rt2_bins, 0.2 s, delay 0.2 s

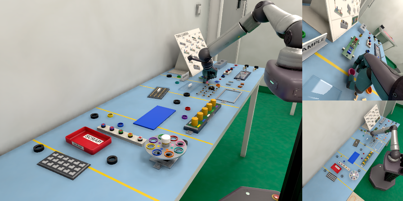R 356 -519 1, -1 -3 -100, -34 -94 3, 11, tips 17 27 106, 18 63 108, 6 44 74, -10 40 66, -21 39 59. Base. Camera 420 962 517, 18 -90 -41, -98 -19 0

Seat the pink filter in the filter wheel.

0 129 128 140 128 128 128 255 128 129 127 128 126 128 128 128 126 128 128 127 129 128 127 128 128 128
